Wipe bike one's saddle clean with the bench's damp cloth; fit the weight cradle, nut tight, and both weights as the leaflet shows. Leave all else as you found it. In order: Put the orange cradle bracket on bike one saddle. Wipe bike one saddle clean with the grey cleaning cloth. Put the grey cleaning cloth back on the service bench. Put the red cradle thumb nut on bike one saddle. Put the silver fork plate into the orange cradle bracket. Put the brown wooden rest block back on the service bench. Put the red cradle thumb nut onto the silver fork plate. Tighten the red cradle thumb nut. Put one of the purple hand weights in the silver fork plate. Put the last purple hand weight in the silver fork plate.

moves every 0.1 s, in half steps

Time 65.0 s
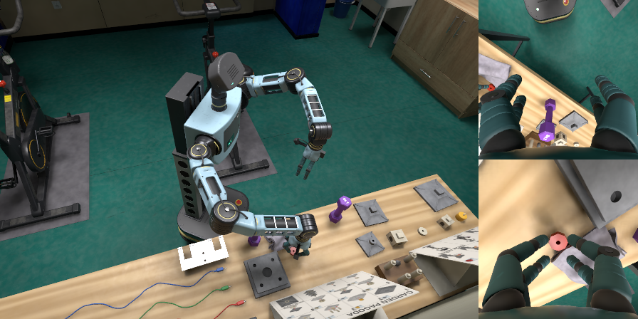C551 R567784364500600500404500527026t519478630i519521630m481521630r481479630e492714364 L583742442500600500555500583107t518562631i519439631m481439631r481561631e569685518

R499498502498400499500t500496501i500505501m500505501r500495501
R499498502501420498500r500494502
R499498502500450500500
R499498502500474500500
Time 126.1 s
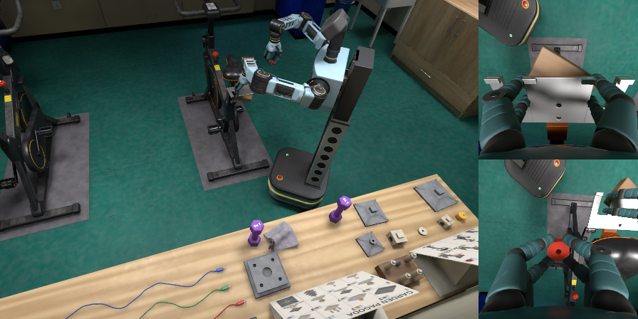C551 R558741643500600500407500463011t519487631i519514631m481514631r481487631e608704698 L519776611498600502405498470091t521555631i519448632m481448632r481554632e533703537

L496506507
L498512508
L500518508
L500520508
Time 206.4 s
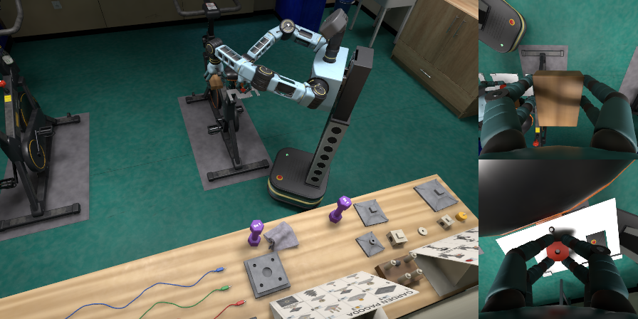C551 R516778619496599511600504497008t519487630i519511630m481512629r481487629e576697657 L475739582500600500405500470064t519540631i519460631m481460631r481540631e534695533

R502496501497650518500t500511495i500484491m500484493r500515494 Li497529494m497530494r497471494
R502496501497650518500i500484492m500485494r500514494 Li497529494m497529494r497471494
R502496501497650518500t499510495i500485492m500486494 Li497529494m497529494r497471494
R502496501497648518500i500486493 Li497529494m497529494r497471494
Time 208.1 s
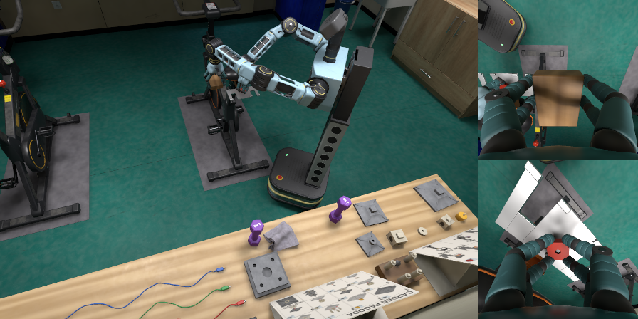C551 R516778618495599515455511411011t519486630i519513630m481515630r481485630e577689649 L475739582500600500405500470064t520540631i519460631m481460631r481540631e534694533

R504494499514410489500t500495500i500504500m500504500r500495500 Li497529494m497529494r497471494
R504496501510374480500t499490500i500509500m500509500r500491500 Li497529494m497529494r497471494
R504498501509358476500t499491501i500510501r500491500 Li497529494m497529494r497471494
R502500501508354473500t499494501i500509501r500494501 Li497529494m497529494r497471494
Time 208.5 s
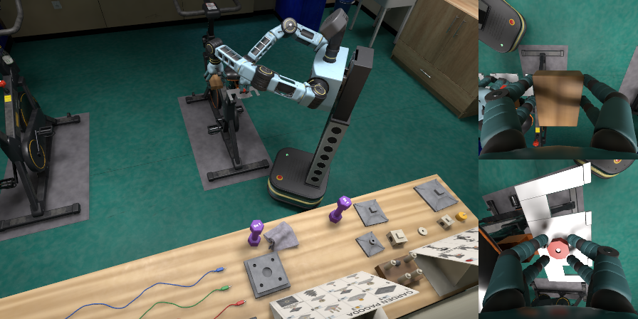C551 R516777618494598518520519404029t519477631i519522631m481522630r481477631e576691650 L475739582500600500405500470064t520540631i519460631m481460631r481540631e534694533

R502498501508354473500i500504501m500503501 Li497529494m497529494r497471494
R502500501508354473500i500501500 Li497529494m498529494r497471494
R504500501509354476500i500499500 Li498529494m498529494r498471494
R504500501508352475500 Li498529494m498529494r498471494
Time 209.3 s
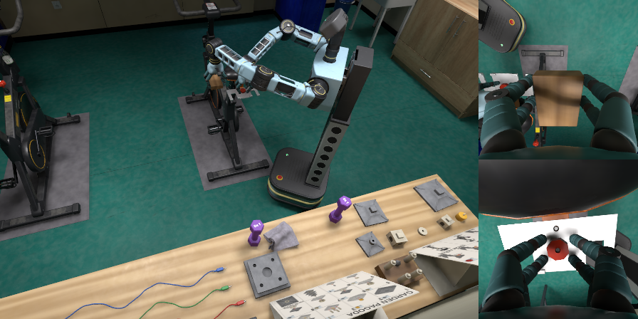C551 R516777619494598517595501530032t518476631i519524631m481524631r481475631e576697655 L475739582500600500405500470064t520540631i519460631m481460631r481540631e534694533

R502500501510354474500 Li498529494m498529494r498471494
R502498501508354473500 Li498529494m498529494r498471494
R504498501508352473500 Li498529494m498529494r498471494
R504498501508352475500 Li498529494m498529494r498471494
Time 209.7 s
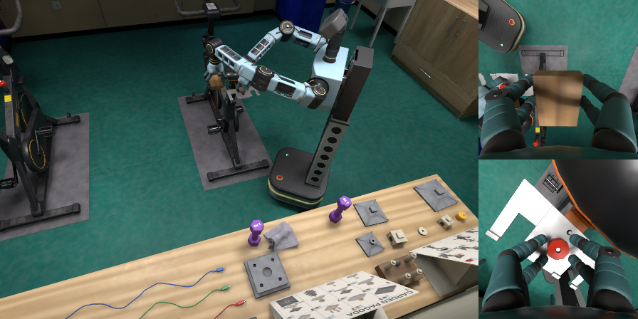C551 R516777618494598517542487590032t518476631i519524631m481524631r481475632e575699656 L475739582500600500405500470064t520540631i519460631m481460631r481540631e534695533

R504500501508352475500 Li498529494m498529494r498471494
R502498501508352475500 Li498529494m498529494r498471494
R502498501508354473500e499510502 Lt499481498i498529494m498529494r498471494
R502498501508354473500 Li498529494m498529494r498471494
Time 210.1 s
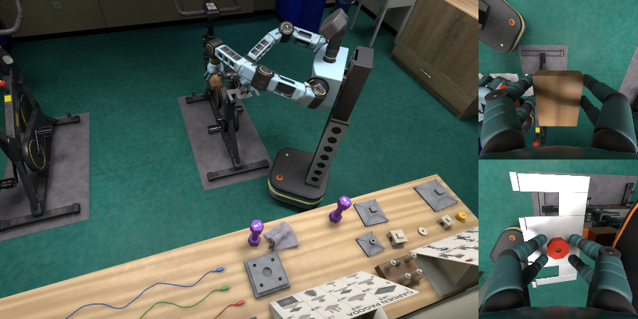C551 R516777618494598517461482590032t518476631i519524631m481524631r481475632e575701657 L475739582500600500405500470064t519540631i519460631m481460631r481540631e534695533

R502498501510354474500 Li498529494m498529494r498471494
R504500501508352475500 Li498529494m498529493r498471494
R504500501508352475500 Lt500481497i498529494m498530493r498471494
R504500501508352475500 Li498529494m498530493r498471494
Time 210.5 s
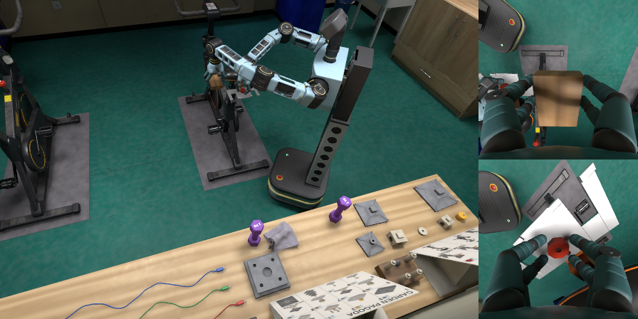C551 R516777618494598517406489532032t518476631i519524631m481524631r481475632e575702658 L475739582500600500405500470064t519540631i519460631m481460631r481540631e534694533

R502498501508358475500 Li498529494m498530494r498471494
R502498501508386480500 Lt500482498i498529494m498529494r498471494
R502498501507418485500 Li498528494m498529494r498472494
R504498501502454492500 Lt500483498i498528495m498528495r498473495
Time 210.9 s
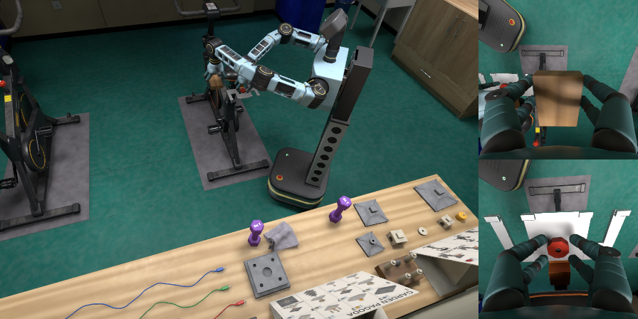C551 R516777618494598518404500471032t518476631i519524631m481524631r481475632e575704658 L475739582500600500405500470064t519540631i519460631m481460631r481540631e534694533

Li498528495m498528495r498473495
R504500501 Li498527495m498528495r498473495
R502500501 Li498527495m498528495r498473495
Li498527495m498528495r498473495
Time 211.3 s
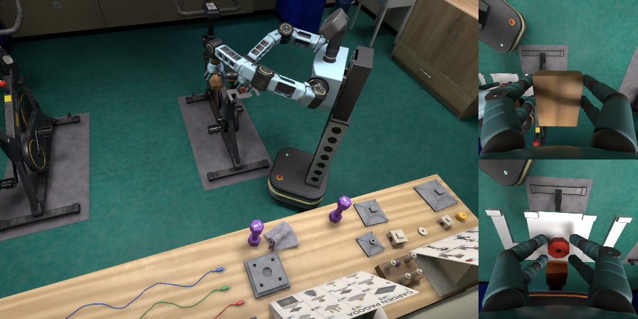C551 R516777618494598517406500465032t518476631i519524631m481524631r481475632e575704659 L475739582500600500405500470064t519540631i519460631m481460631r481540631e534694533

Li498527495m498528495r498473495
Rt500511500i500490500m500490500r500511500 Li498527495m498528495r498473495
R504502501496500499500t500506498i500491497m500490497r500511497 Li498527495m498528495r498473495
R503502503492500498500t500504500i500496500m500496500r500505500 Li498527495m498528495r498473495
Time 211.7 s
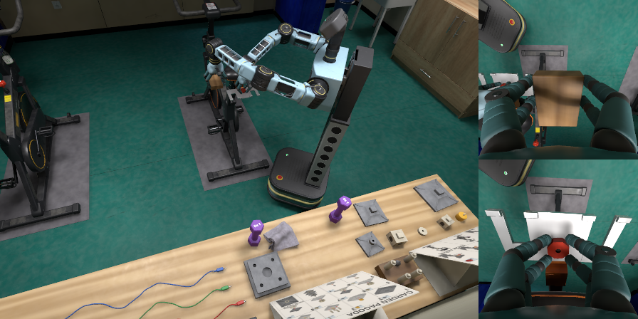C551 R516777618495599516406500465018t518483630i519517630m481517630r481483631e575704659 L475739582500600500405500470064t519540631i519460631m481460631r481540631e534694533

R501504502490500497500t500504500i500496500m500495500r500505500 Li498527495m498528495r498473495
R501504502490508497500t500503501m500497501 Li498527495m498528495r498473495
R501502502494520500500t500504500 Li498527495m498528495r498473495
R502500501494548505500t500505498i500492497m500491497r500509496e501496498 Li498527495m498528495r498473495
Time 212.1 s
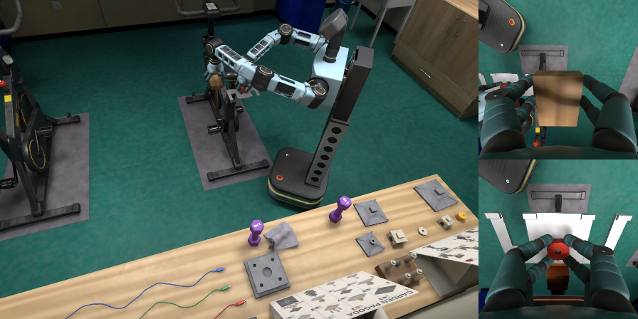C551 R516778619497599512404500471015t518485631i519515631m481515631r481486631e575705660 L475739582500600500405500470064t519540631i519460631m481460631r481540631e534694533

R502500501497586511500t500512494i500482492m500482491r500519491 Li498527495m498528495r498473495
R502500501495616515500t500514493i500479490m500478489r500521489 Li498527495m498528495r498473495
R502498501495634517500t500512495i500482492m500481491r500518492 Li498527495m498528495r498473495
R502496501495640517500i500482491m500481490r500518491 Li498527495m498528495r498473495
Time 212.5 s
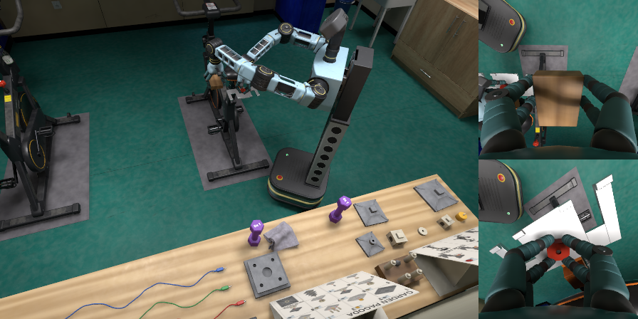C551 R516778619496599512403494523010t519487629i519513630m481513630r481488630e576704660 L475739582500600500405500470064t519540631i519460631m481460631r481540631e534694533

R502496501495642517500t500512495i500480490m500479489r500520490 Li498527495m498528495r498473495
R502496501495644517500 Li498527495m498528495r498473495
R502496501494644519500e500488494 Li498527495m498528495r498473495
R502496501494644519500r500519491 Li498527495m498528495r498473495
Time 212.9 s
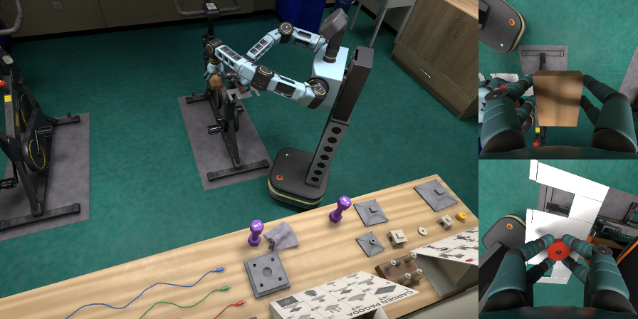C551 R516778619497599512458488590010t519487630i519513630m481513630r481489629e575703659 L475739582500600500405500470064t519540631i519460631m481460631r481540631e534694533

R504496501494642519500 Li498527495m498528495r498473495
R504496501494642519500 Li498527495m498528495r498473495
R504496501494642519500 Li498527495m498528495r498473495
R504496501494644519500e501482490 Li498527495m498528495r498473495
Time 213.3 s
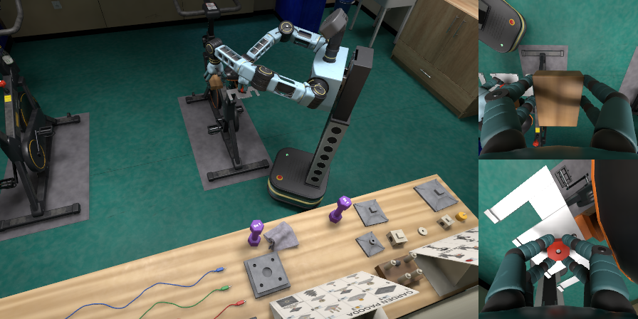C551 R516778618497599511535491593010t519487630i519513630m481512630r481489629e576701658 L475739582500600500405500470064t519540631i519460631m481460631r481540631e534694533

R503496503496644520500 Li498527495m498528495r498473495
R504496501497644518500m500481491r500517492 Li498527495m498528495r498473495
R502496501497644518500 Li498527495m498528495r498473495
R502498501497642518500 Li498527495m498528495r498473495
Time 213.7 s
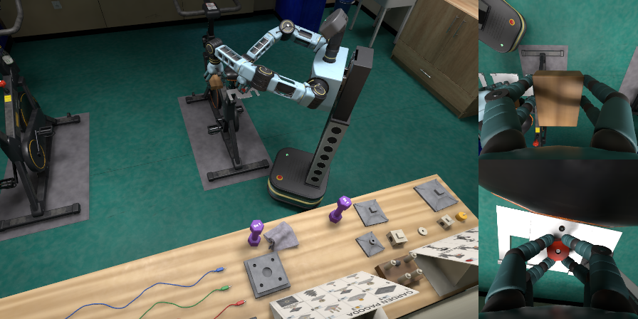C551 R516778618497599511592499539009t519487630i519512630m481512629r481489629e576698657 L475739582500600500405500470064t519540631i519460631m481460631r481540631e534694533

R503496503497642518500 Li498527495m498528495r498473495
R503496503499620516500i500482490m500482492 Li498527495m498528495r498473495
R503496503501578511500 Li498527495m498528495r498473495
Li498527495m498528495r498473495
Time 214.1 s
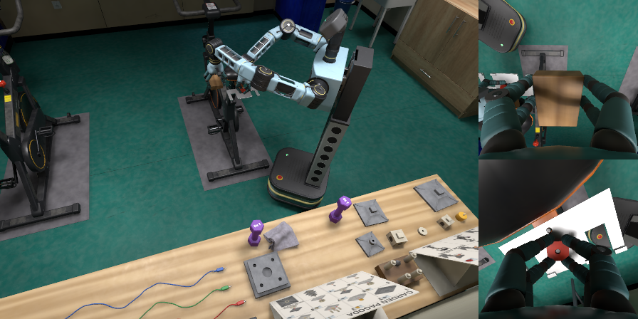C551 R516778618496599511598506482009t519487630i519512630m481512629r481488629e576696656 L475739582500600500405500470064t519540631i519460631m481460631r481540631e534695533

Li498527495m498528495r498473495
Li498527495m498528495r498473495
Li498527495m498528495r498473495
Rt499509496i501486493m501487494r501513494 Li498527495m498528495r498473495
R504494501508500502500t500503499i500495498m500495498r500505498 Li498527495m498528495r498473495
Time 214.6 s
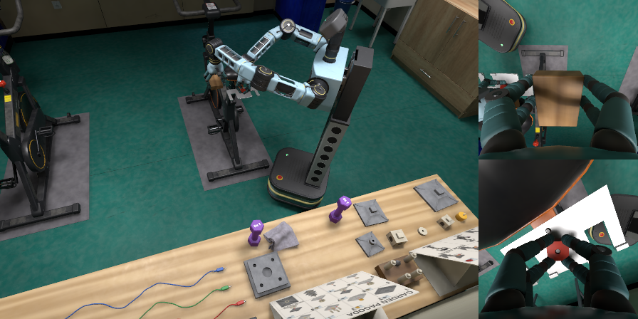C551 R516778618496599511597507477009t519487630i519512630m481512629r481488630e576696656 L475739582500600500405500470064t519540631i519460631m481460631r481540631e534695533

R504492499514492502500t500499500i500501500m500501500r500499500 Li498527495m498528495r498473495
R504492499516456496500t500497500i500503500m500503500r500497500 Li498527495m498528495r498473495
R502494499514414489500t500495500i500505500m500505500r500495500 Li498527495m498528495r498473495
R504496501512380481500t499491500i500509500m500510501r500491500 Li498527495m498528495r498473495
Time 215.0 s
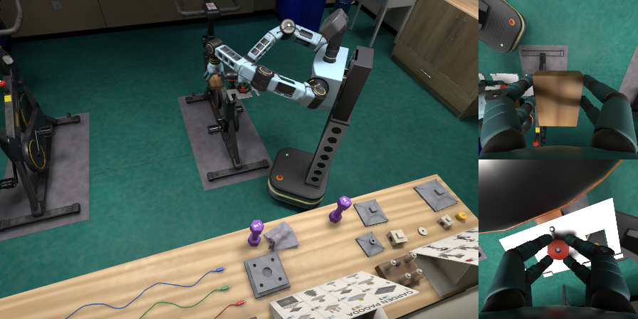C551 R516777618494598517600505504018t519483630i519517631m481516629r481483630e576695654 L475739582500600500405500470064t519540631i519460631m481460631r481540631e534694533

R504498501509364478500t499492501i500510500m500510502r500490501e497512503 Li498527495m498528495r498473495
R504498501509360476500i500507500m500507501r500493501 Li498527495m498528495r498473495
R502500501508358475500i500503501m500503501r500497501 Li498527495m498528495r498473495
R502500501508358475500 Li498527495m498528495r498473495
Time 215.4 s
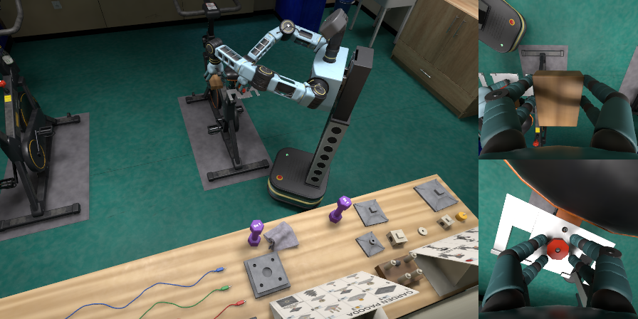C551 R516777618494598518575493566032t519476631i519525631m481524631r481476631e576697654 L475739582500600500405500470064t519540631i519460631m481460631r481540631e534695533

R502500501508358475500i500499500 Li498527495m498528495r498473495
R504498501508358475500 Li498527495m498528495r498473495
R504498501508358475500 Li498527495m498528495r498473495
R504498501508358475500 Li498527495m498528495r498473495
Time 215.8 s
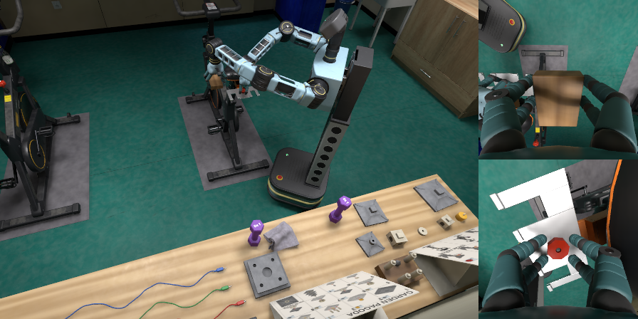C551 R516777618494598517494482598032t518476631i519524631m481524631r481476631e575699656 L475739582500600500405500470064t519540631i519460631m481460631r481540631e534695533

R502498501507366477500 Li498527495m498528495r498473495
R502500501505402483500 Li498527495m498528495r498473495
R502500501 Li498527495m498528495r498473495
Li498527495m498528495r498473495
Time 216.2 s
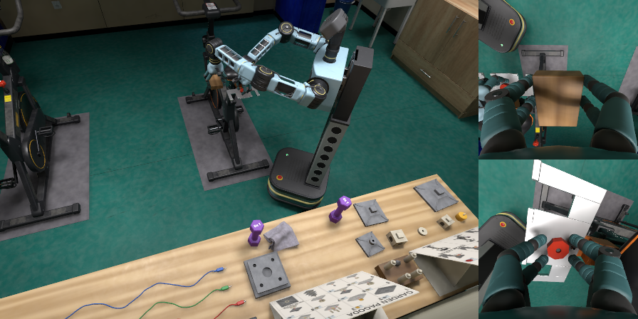C551 R516777618495598517445483582031t518476631i519524631m481524631r481476631e575701657 L475739582500600500405500470064t519540631i519460631m481460631r481540631e534695533

Li498527495m498528495r498473495
Li498527495m498528495r498473495
Li498527495m498528495r498473495
Rt500512500i500489500m500488500r500512500 Li498527495m498528495r498473495
R502500501496500501500 Li498527495m498528495r498473495
R501502502494500500500t500511500i500489500m500489500r500511500 Li498527495m498528495r498473495
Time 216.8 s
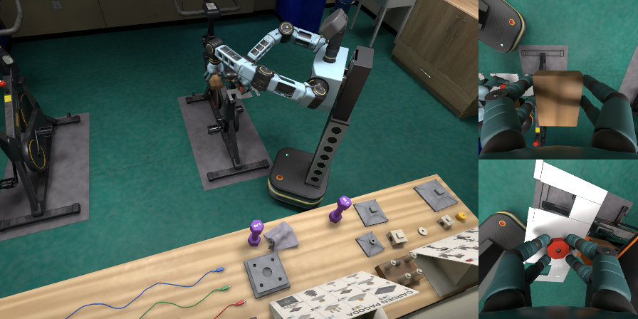C551 R516777618495598517444483581017t518484631i519517631m481517631r481483631e575701657 L475739582500600500405500470064t519540631i519460631m481460631r481540631e534695533

R501504502490500497500t500506498i500491497m500490497r500510497e502504507 Li498527495m498528495r498473495
R501504504492506500500t500513493i500480490m500479489r500520489 Li498527495m498528495r498473495
R501504502494520500500t500519489i500471483m500469482r500529482 Li498527495m498528495r498473495
R501502502496546505500i500474485m500473484r500526484 Li498527495m498528495r498473495
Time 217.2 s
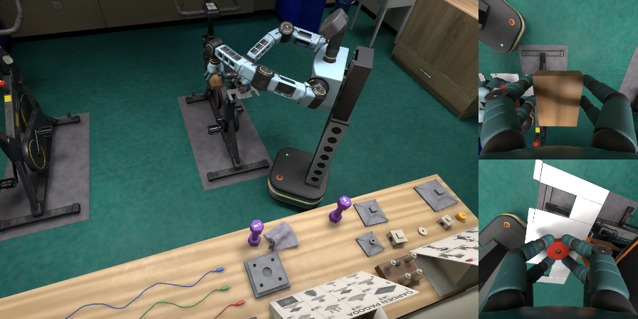C551 R516778618496599513446487583008t519488630i519512630m481512630r481488630e576701658 L475739582500600500405500470064t519540631i519460631m481460631r481540631e534695533

R502500501495580511500t500519490i500472483m500470482r500529483 Li498527495m498528495r498473495
R502500501495608515500i500471482m500470481r500529482 Li498527495m498528495r498473495
R502500501495624517500t499519490 Li498527495m498528495r498473495
R502500501495630517500m500470481 Li498527495m498528495r498473495
